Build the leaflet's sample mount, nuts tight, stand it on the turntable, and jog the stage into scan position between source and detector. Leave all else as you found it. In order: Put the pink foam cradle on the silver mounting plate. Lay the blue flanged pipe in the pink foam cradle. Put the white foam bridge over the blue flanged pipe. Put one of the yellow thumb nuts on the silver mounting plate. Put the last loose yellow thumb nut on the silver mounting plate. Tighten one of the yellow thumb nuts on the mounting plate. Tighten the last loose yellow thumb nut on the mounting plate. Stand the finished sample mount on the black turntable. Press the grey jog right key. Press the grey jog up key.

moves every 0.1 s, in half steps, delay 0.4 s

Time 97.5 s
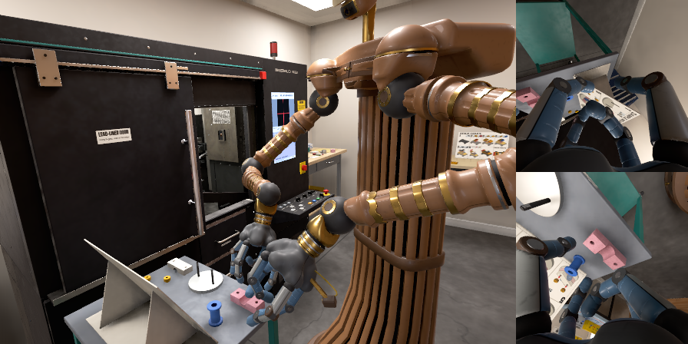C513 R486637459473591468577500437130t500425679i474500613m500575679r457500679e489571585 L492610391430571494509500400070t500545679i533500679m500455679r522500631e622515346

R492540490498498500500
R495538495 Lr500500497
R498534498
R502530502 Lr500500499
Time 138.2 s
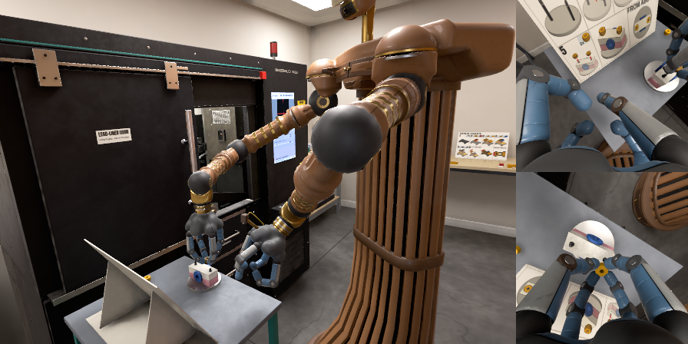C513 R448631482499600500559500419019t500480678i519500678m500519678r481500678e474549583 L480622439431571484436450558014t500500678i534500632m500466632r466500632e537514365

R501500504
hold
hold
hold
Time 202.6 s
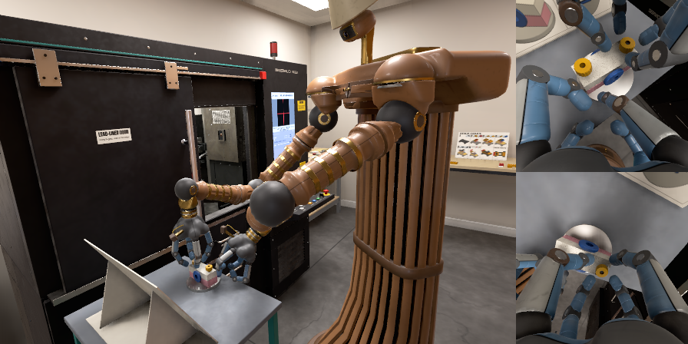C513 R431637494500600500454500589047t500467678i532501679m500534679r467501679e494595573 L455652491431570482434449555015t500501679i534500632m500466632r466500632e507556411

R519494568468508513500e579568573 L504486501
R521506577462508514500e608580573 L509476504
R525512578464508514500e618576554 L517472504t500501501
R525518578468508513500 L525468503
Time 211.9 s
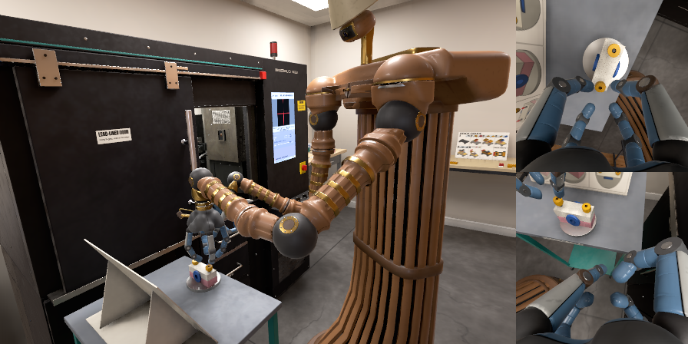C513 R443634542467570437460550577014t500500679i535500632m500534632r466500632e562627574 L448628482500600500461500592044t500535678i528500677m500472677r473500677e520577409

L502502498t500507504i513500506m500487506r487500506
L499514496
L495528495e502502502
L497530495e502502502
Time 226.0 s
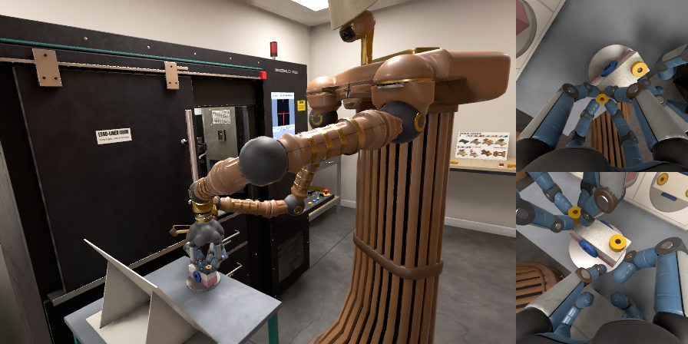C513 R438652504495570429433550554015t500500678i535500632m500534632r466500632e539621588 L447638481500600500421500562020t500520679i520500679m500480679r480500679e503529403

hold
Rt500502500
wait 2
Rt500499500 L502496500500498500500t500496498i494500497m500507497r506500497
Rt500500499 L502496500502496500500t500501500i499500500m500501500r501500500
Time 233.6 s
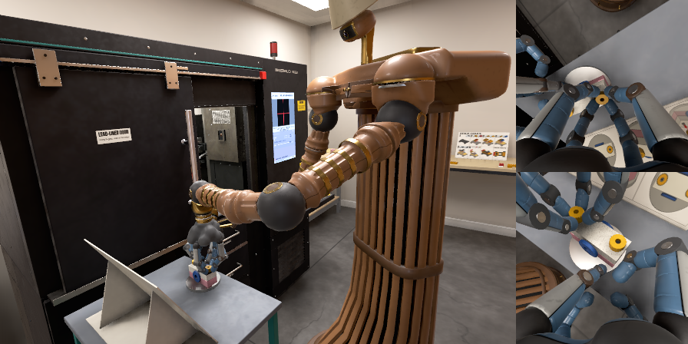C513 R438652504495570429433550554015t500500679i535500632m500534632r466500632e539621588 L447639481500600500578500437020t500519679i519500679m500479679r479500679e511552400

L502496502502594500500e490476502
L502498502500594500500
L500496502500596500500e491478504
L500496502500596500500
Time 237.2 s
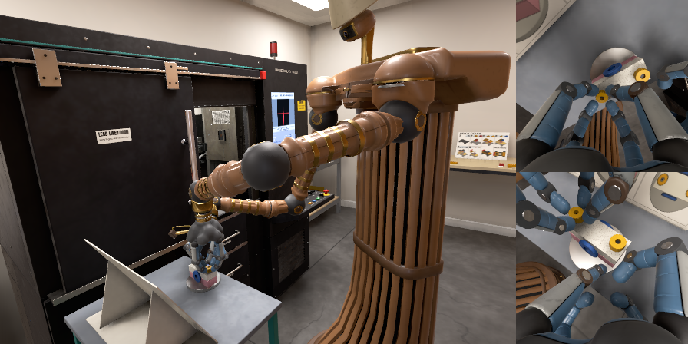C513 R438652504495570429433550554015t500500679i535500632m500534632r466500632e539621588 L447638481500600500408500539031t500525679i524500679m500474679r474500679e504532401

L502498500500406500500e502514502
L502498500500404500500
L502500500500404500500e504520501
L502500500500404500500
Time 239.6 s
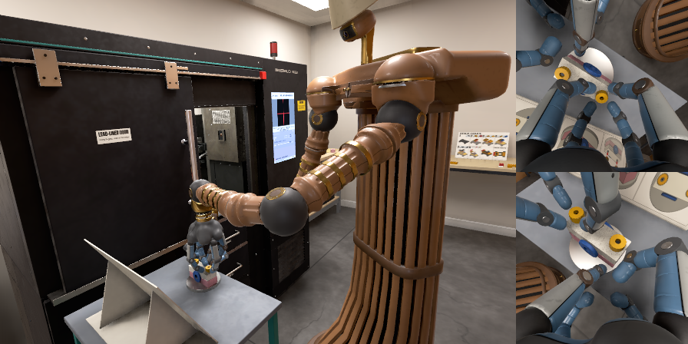C513 R438652504495570429433550554015t500500679i535500632m500534632r466500632e539621588 L447637481500600500567499574038t500529679i529500679m500471679r471500679e514560401

L502502502498418500500
L502504502500444502500e506520511
L502504500500470502500
L502502498500488500500
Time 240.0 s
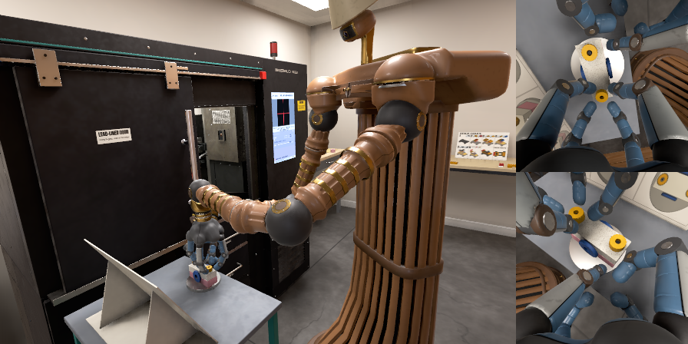C513 R438652504495570429433550554014t500500679i535500632m500534632r466500632e539621588 L447637481500600500499500600038t500529679i529500679m500471679r471500679e517568404

hold
hold
hold
hold
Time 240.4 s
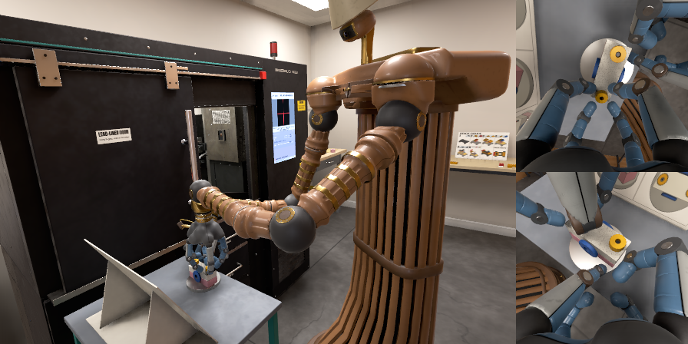C513 R438652504495570429433550554014t500500679i535500632m500534632r466500632e539621588 L447638481500600500462500593038t500529679i529500679m500471679r471500679e519571405

hold
L502500500
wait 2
L502500500i499500500m500501500
Lt500495500i494500500m500505500r505500500
L502500500500502500500
L502498500500504500500t500495500i494500500m500506500r505500500
L502498500500506500500t500495500i494500500m500506500r505500500
L502498500500506500500t500496500i494500499m500506499r505500500
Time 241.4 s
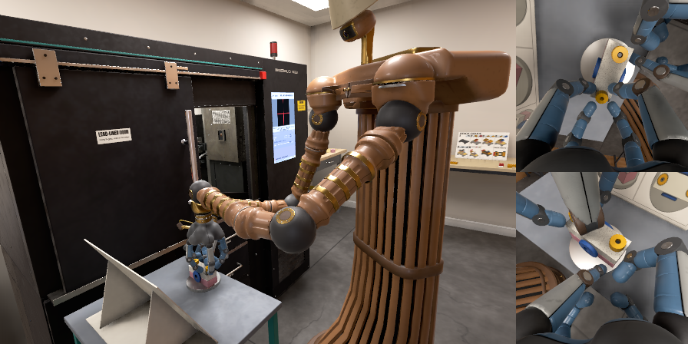C513 R438652504495570429433550554014t500500679i535500632m500534632r466500632e539621588 L447639481500600500462500592038t500529679i528500679m500472679r472500679e519571405

L502500500500514500500t500495500i498500499m500506499r505500500
L502500500500548500500t500499500i497500499m500502499r501500500e490480494
L502500500500584500500t500497498i492500497m500506497r505500497
L500500500500596502500t500494496i487500494m500511494r509500494e485464489
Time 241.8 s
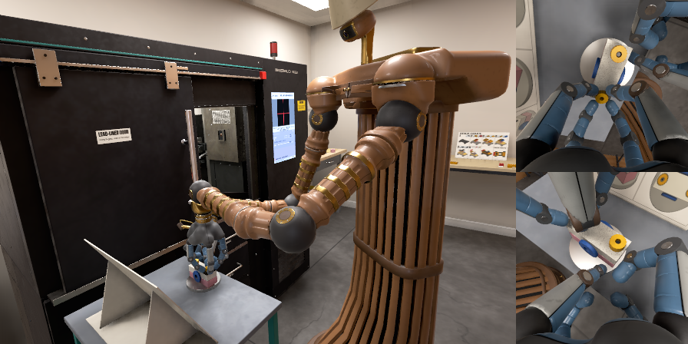C513 R438652504495570429433550554014t500500679i535500632m500534632r466500632e539621588 L447638481500600500465500594024t500522679i522500680m500478680r478500679e518571405

L502500500500596500500t500492495i485500492m500514493r513500493
L502498500500596500500i486500493r512500494e484466493
L502498500500598500500i487500493
Rt500501499 L502498500502598500500e487468495
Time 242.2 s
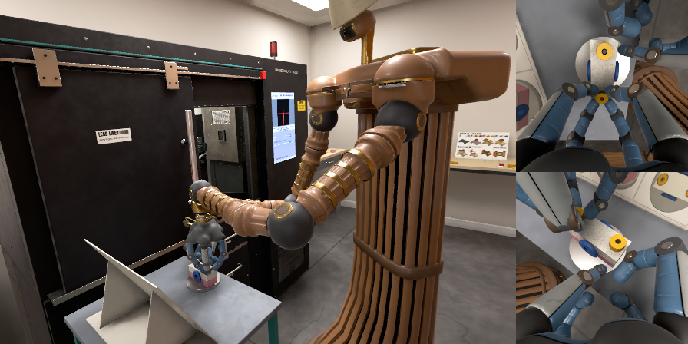C513 R438652504495570429433550554014t500500679i535500632m500534632r466500632e539621588 L447639481500600500518500598021t500520679i520500680m500479679r479500679e516565403

L502498500502596500500
L502498500500596500500e487470499
L502498500500596500500
Rt500502499 L502496500500596500500e486470501
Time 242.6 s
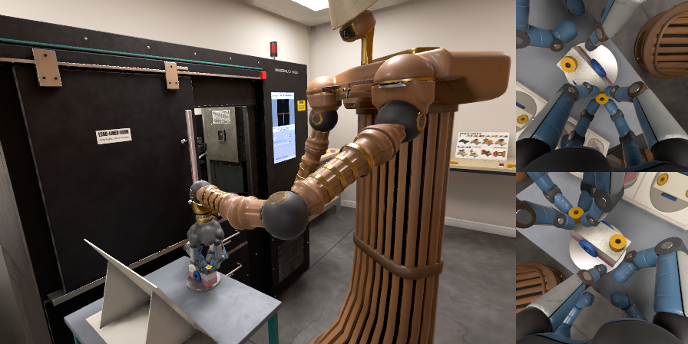C513 R438652504495570429433550554014t500500679i535500632m500534632r466500632e539621588 L447639481499600500574501567020t500520678i520500679m500480679r480500679e513558401

L502498500500596500500
L502498500500596500500e487474505
L502496500500596500500
L502496500500596500500e489474504
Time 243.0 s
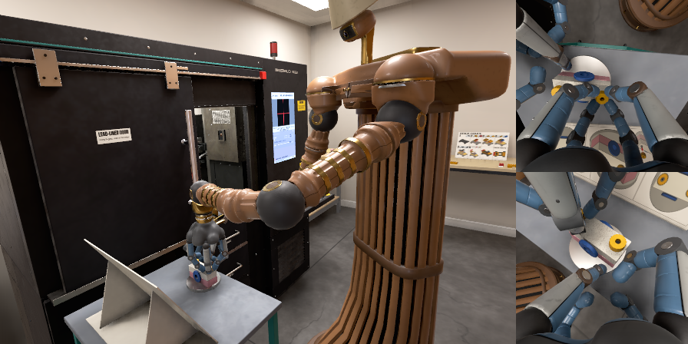C513 R438652504495570429433550554015t500499679i535500632m500534632r466500632e539621588 L447639481499600500600501490021t500520678i520500679m500480679r480500679e511551400

L502498500500596500500
L502496500500596500500m502512494r512499494e489474504
Rt500503499 L502496500500596500500
L502498500500596500500
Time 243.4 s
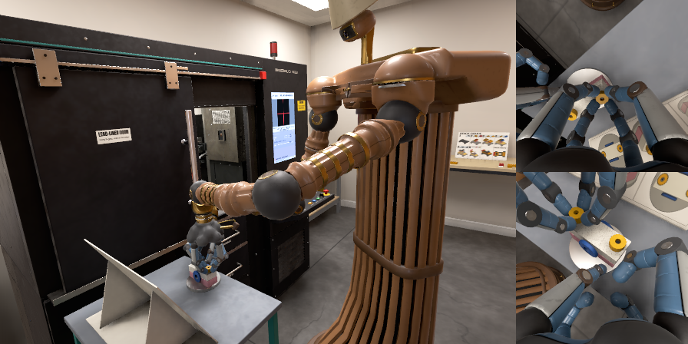C513 R438652504495570429433550554015t500499679i535500632m500534632r466500632e539621588 L447639481500600500567501426020t500520678i520500679m500480679r480500679e509546400

L502496500500596500500e491482506
L502496500498596500500
Rt500501499 L500496500500596502500e491480506
L500496500500594500500
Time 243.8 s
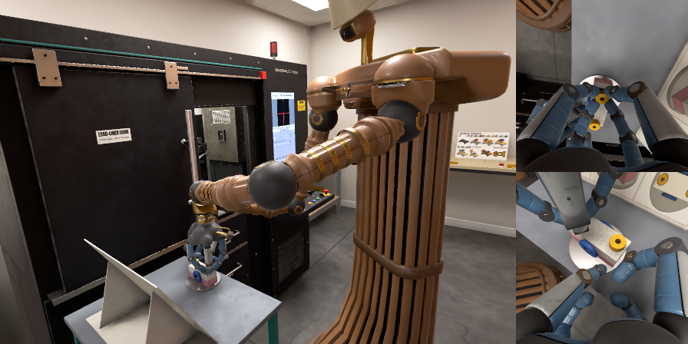C513 R438652504495570429433550554014t500500679i535500632m500534632r466500632e539621588 L447639481500600500508500400021t500520678i520500679m500480679r480500679e507541400

L502498500500594500500e490474508
L502496502500592500500e490468508
L502496502500592502500
L502496500500592502500e497488503
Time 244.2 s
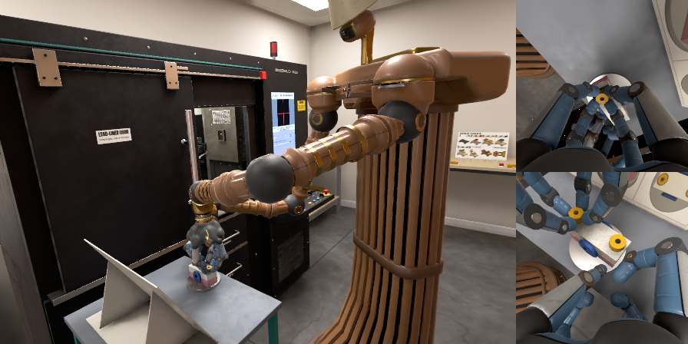C513 R438652504495570429433550554015t500500679i535500632m500534632r466500632e539621588 L447639481500600500439500421021t500520678i520501679m501480679r480500679e506537401

L502498500500592500500m499512493r511500494
L502496500500592500500e495490505
L502496500500592500500
L502496500500588500500e495488505
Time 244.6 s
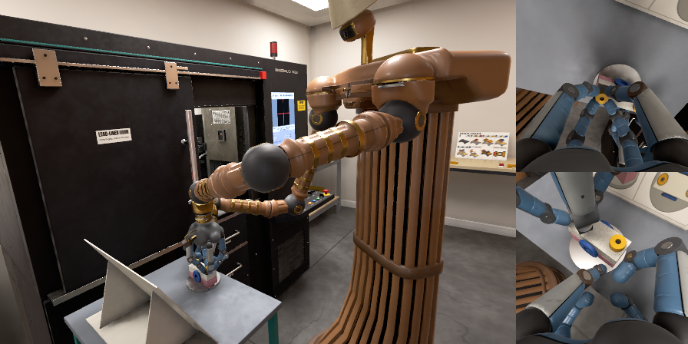C513 R438652504495570429433550554015t500500679i535500632m500534632r466500632e539620588 L447639481500600500402500480020t500520678i520501679m501480679r480500678e504531402

L502496500500556500500
L502496500500520500500
Lt500494497i488500494m500510495r509501495
Rt500502498 Lt500495498i490500495m500508496r508501496
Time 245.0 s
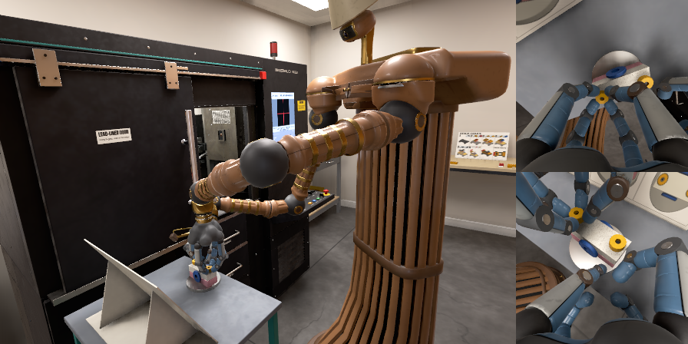C513 R438652504495570429433550554015t500500679i535500632m500534632r466500632e539621588 L447639481500600500412500548020t500520678i520500679m501480679r480500678e503529403

hold
hold
Rt500504498 Lr508500496
L502494502
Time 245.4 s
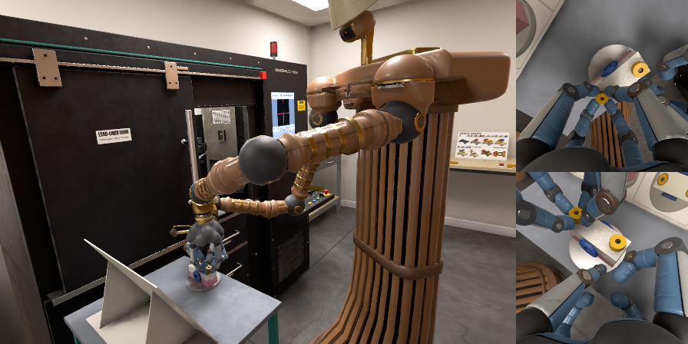C513 R438652504495570429433550554015t500499679i535500632m500534632r466500632e539621588 L447639481500600500422500562021t500520678i520501679m500480679r480500679e503528403

hold
hold
hold
L500496500500498500500t500497499i495500498m500505498r504500498
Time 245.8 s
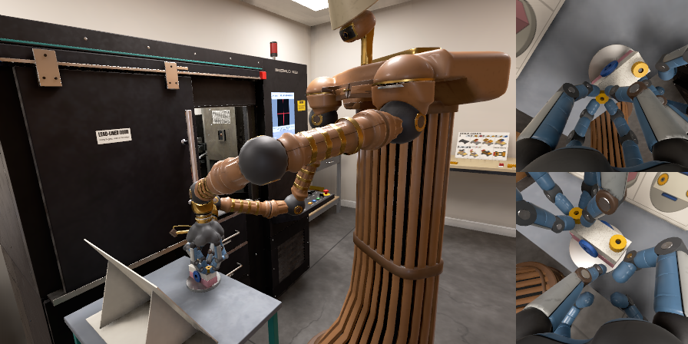C513 R438652504495570429433550554015t500500678i535500632m500534632r466500632e539621588 L447639481500600500421500562021t500521679i520501679m500480679r480500679e503528403

Rt500504498 L500496500500496500500t500499500i499500500m500501500r501500500
L502496500500494500500t500501500i501500500m500499500r499500500
Rt500504499 L502496500500490500500t500502499i501500499m500499499r498500499
Rt500503499 L502496500500484500500t500503499i502500499m500498499r498500499
L502494500500476500500t500503500i502500499m500498499r497500500
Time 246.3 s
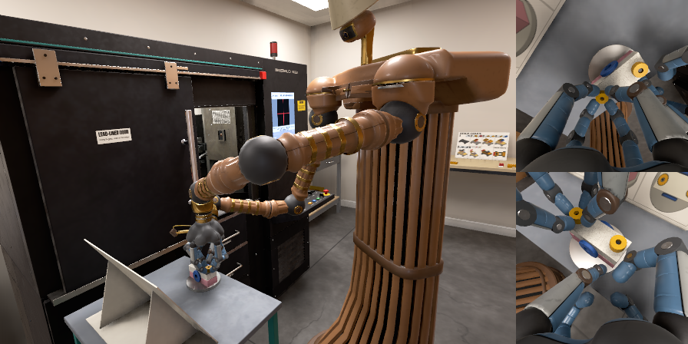C513 R438652504495570429433550554014t500500678i535500632m500534632r466500632e539621588 L447638481500600500421500561022t500521679i521501680m501479680r479500679e503528403

Rt500501499 L502496500500448500500t500506501i507500500m500493500r494500501e512540491
Rt500502499 L502498500500420500500
Rt500502499 L503500497500408500500t500503500m499496500r496500500
L502500500500408500500i502499500e504516499
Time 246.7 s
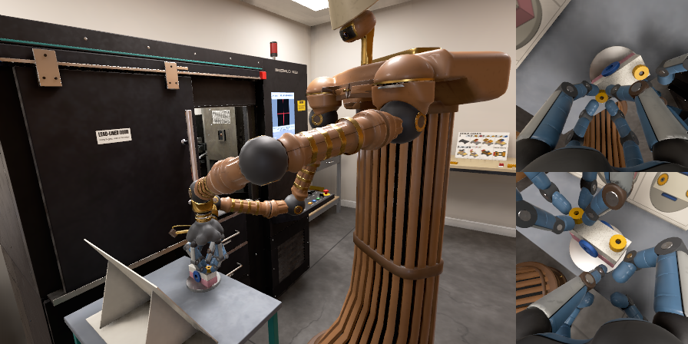C513 R438652504495570429433550554014t500501679i535500632m500534632r466500632e539621588 L447638481500600500414500550027t500524678i523501679m501477679r477500678e503529402

L502500502500408500500
L502498500500406500500
Rt500501499 L502500500500406500500e504520501
L502500500500408500500
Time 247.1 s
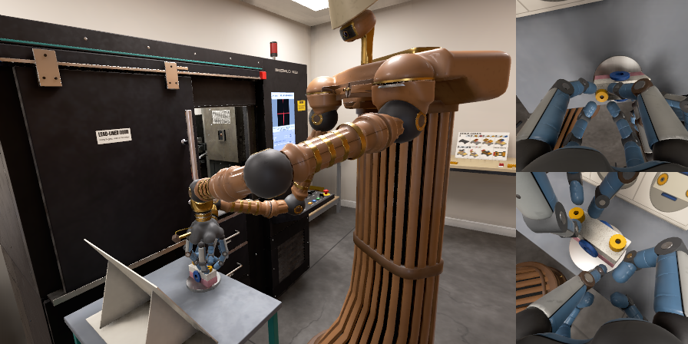C513 R438652504495570429433550554014t500500679i535500632m500534632r466500632e539621588 L447637481500600500401500487037t500528679i529500679m500472679r472500679e506536401

Rt500501499 L502500500500408500500
L502500500500406500500e504518501
L502498500500406500500
Rt500502499 L502498500500408500500
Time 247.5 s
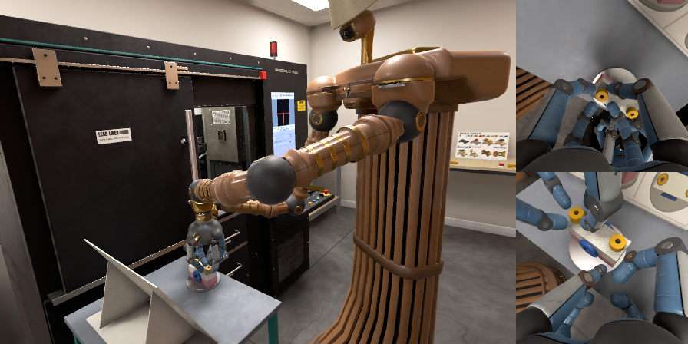C513 R438652505495570429433550554015t500500679i535500632m500534632r466500632e539621588 L447637482500600501441500419037t500528679i529500679m500472679r471500679e507540400

L502500500500408500500e503522505
L502500500500408500500
L502498500500408500500
L502500500500406500500e505524505
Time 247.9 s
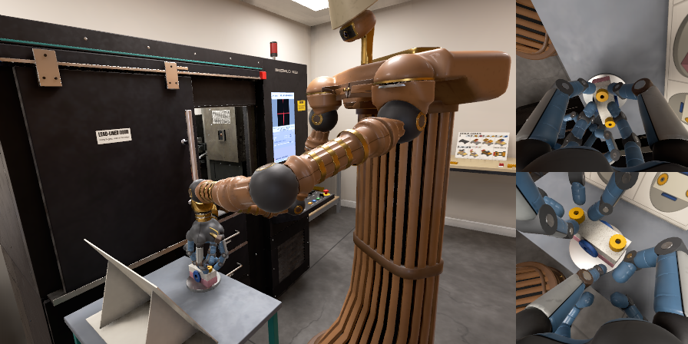C513 R438652505495570429433550554015t500500679i535500632m500534632r466500632e539621588 L447637481500600500500500400037t500528679i529500679m500472679r471500679e509545400

L502500500500404500500
L502498500500402500500
L502498500500402500500e508528509
L502500500500404500500
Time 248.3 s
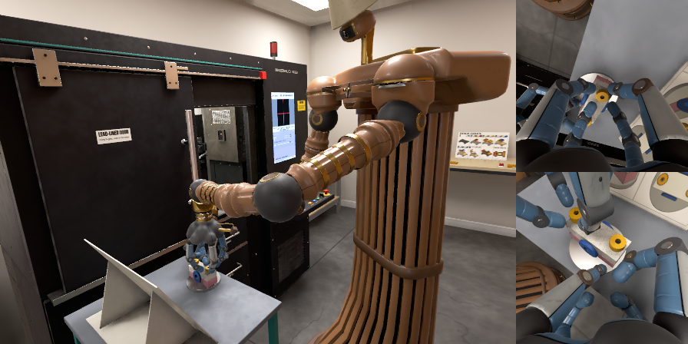C513 R438652504495570429433550554014t500500679i535500632m500534632r466500632e539621588 L447637481500600500565500424037t500528679i529500679m500472679r471500679e510550400

L502500500500404500500e508528509
L502502500500412500500
L500502500500436500500
L502504500500462500500
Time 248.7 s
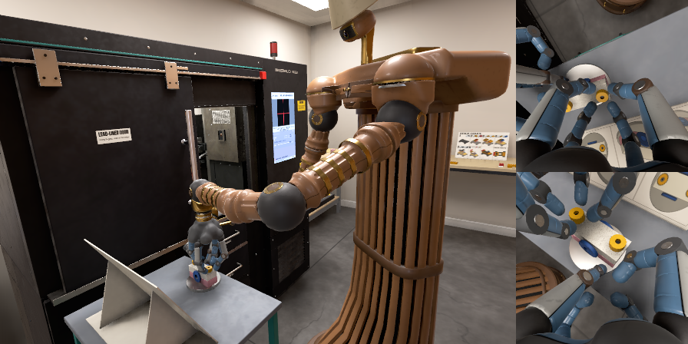C513 R438652504495570429433550554014t500500679i535500632m500534632r466500632e539620588 L447637482500600500600500498037t500528679i529500679m500472679r471500679e513556401

L502502500500484500500
L502500500
hold
Rt500501499
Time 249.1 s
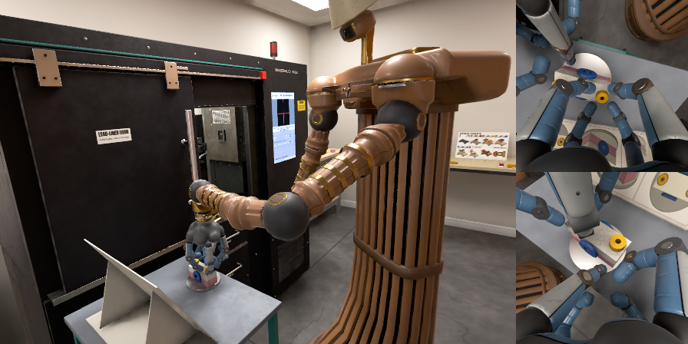C513 R438652504495570429433550554014t500500679i535500632m500534632r466500632e539621588 L447638481500600500592500540037t500528679i529500679m500472679r471500679e515562402

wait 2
L502500500
Rt500502499
hold
L502500500
hold
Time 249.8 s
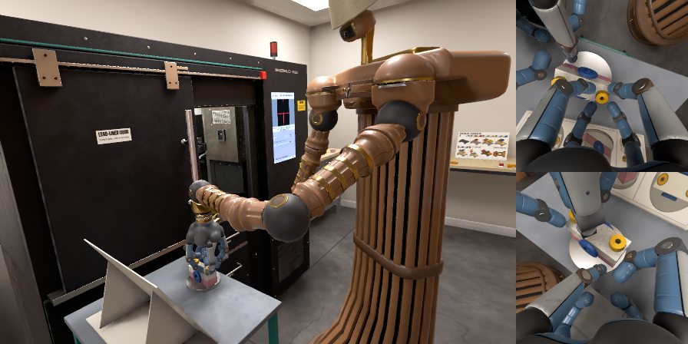C513 R438652504495570429433550554015t500499679i535500632m500534632r466500632e539621588 L447638481500600500592500540037t500528679i529500679m500472679r471500679e515562402

Lt500499500i498500499m500501500r501500500
Lt500495500i494500499m500504500r505500500
Li495500500
Rt500503499 L502498500500504500500t500495500i496500500m500504500r505500500
Lt500495500i496500500m500505500r505500500e496492501
L502500500500506502500t500495500i495500500r505500500
L502500500500512502500t500495500i495500500m500505500r505500500
Rt500501499 L502500500500540500500t500500499i495500500m501500500r500500499
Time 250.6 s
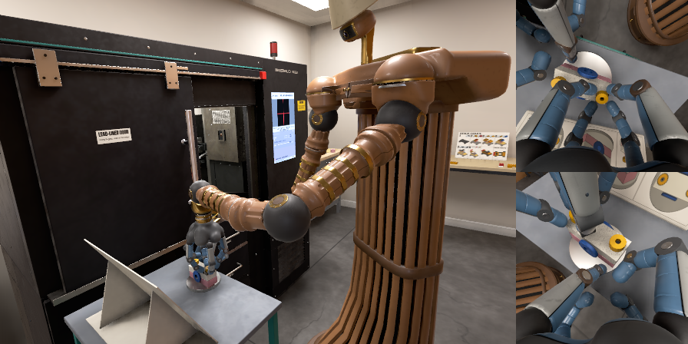C513 R438652504495570429433550554015t500500679i535500632m500534632r466500632e539621588 L447638481500600500592500540029t500524679i525500679m500475679r475500679e515562402

L500500500500574500500t500496498i495500497m500506497r506500497e485472499
L500500500500592500500t500491495i488501493m500513493r514500493
L502500500500598500500t500486493i483500489m500519489r521499489
L502498500500598500500i483500490e487470499
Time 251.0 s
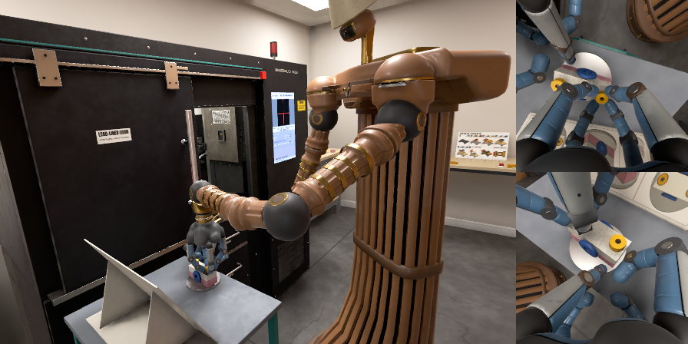C513 R438652504495570429433550554014t500500679i535500632m500534632r466500632e539620588 L447638481500600500597500524022t500520679i521499680m500478680r479500680e514560401

L502498500500596500500t500487493
L500498500500596500500m501518490e488470501
L500496500500598500500
L502498502500598500500i483501490e488474503
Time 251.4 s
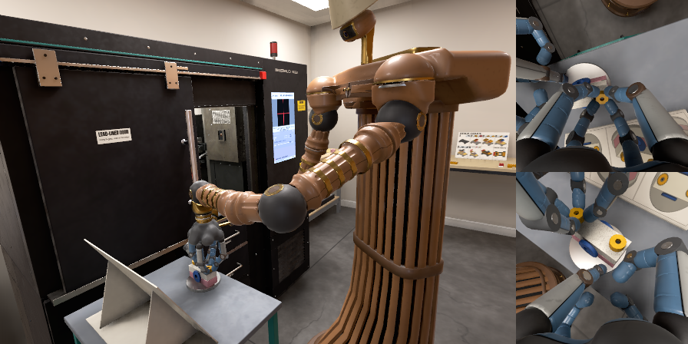C513 R438652504495570429433550554015t500500679i535500632m500534632r466500632e539621588 L447639481500600500593500462020t500519679i519500678m499480678r480500679e512553400

L502498502500598500500
L502498502500598500500e492478502
L502496502500596500500i484503491m503518490r520497489
L502498502500564500500
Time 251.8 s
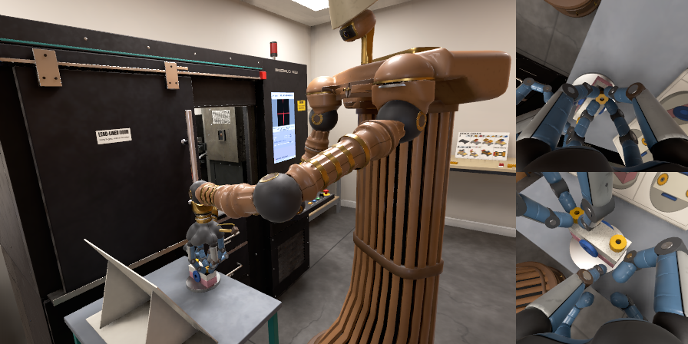C513 R438652504495570429433550554015t500500679i535500632m500534632r466500632e539621588 L447639481500600500542500409020t500519679i519499678m499480678r480501679e509547400

L502498502502526500500i484505491m505518490r520494489
Li484506491m506518490r520492489
hold
L502498502500500500500i484507491m507518490r520490489
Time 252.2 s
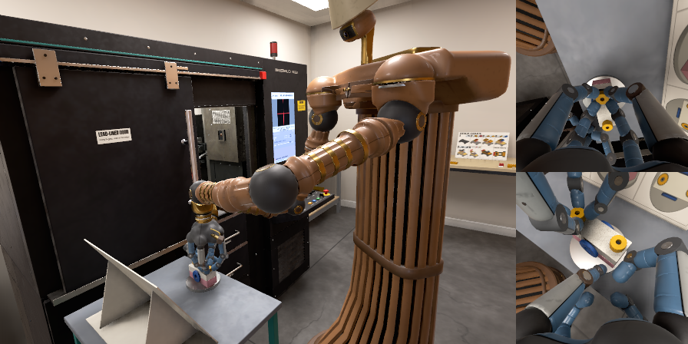C513 R438652505495570429433550554014t500500679i535500632m500534632r466500632e539621588 L447639481500600500471499404020t500519679i519497678m496480678r480504679e508543400

L502498502500522500500e493488506
L502496502500550500500
L502496502500564500500t499487493i484507491m507518490r519489489
L504498501500564500500
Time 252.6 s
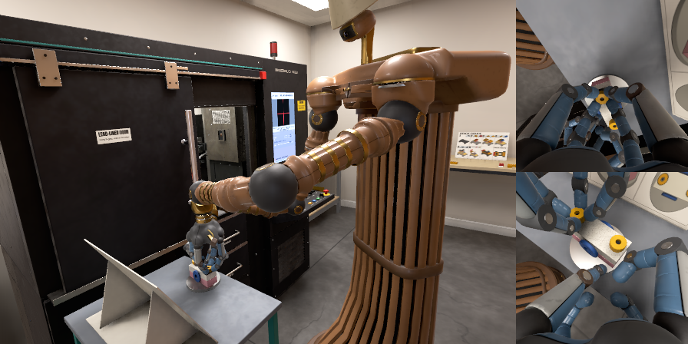C513 R438652505495570429433550554014t500500679i535500632m500534632r466500632e539621588 L447639481500600500468500405020t500519679i519498678m497480678r480504679e508543400

L504498501500544500500t499487493i484508491r519489489
Rt500502499
Lt499487493i484509491m508517491r519492489
hold
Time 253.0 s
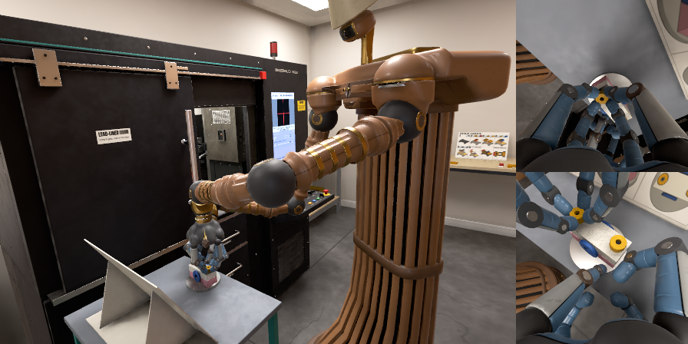C513 R438652505495570429433550554015t500500679i535500632m500534632r466500632e539621588 L447639481500600500436500423019t500519679i519498678m497480678r480502679e507540400

L502498502500504500500
L502498502500522500500e497492503
L504498501500544500500
L504498501500554500500
